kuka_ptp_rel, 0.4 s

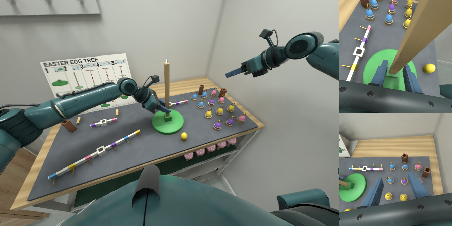R joints 87 78 -73 101 93 -55 -2, 550 -363 1116, 68 32 -66, 43 -90 0, 56. L joints 77 25 -83 88 96 -49 -26, 516 -55 974, 11 -70 -71, -99 -16 0, 34. Torso joints 409. Base. Camera 110 -12 1340, 71 -10 -70, -14 -99 0

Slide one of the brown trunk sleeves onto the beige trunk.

R: PTP_REL {A1 -0.06, A2 0.01, A3 -0.01, A4 -0.12, A5 0.11, A6 0.06, A7 -0.16}
L: PTP_REL {A1 -0.41, A2 12.50, A3 1.71, A4 10.42, A5 -1.10, A6 -0.89, A7 3.85}
